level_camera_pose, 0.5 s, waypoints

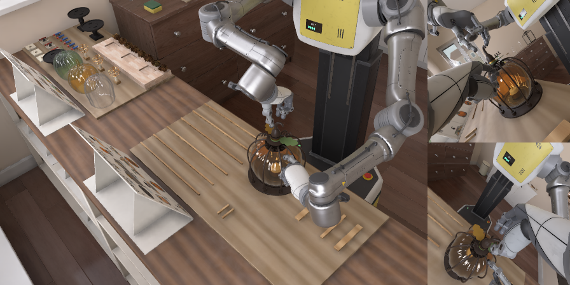R 105 855 985, 2 100 -1, 65 0 76, 36, tips 14 25 134, 26 77 135, 7 77 136, -11 43 71. L 135 1014 873, -22 81 55, 31 59 -75, 0, tips 27 -85 102, 31 -119 130, 5 -44 71, -11 -41 63. Base. Camera 1903, -7 69 72, 99 10 0
R526714496502600499565500576036t500500500i500500500m500500500r500500500 L534753468478581555531559425000t500500500i500500500m500500500r500500500 B500500500

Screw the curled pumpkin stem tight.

R526723496501600500524499597036r500500499 L534755468478582553532557424000t500500501i498516505m500500499
